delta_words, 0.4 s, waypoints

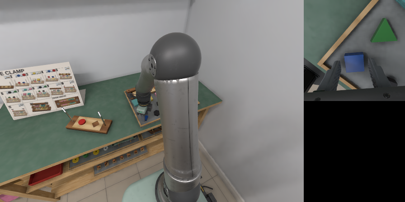R -44 598 452, 0 100 0, 30 0 95, 48. Base. Camera 1393, 0 72 70, 100 0 0

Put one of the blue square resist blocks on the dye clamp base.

R down 7 B500500500
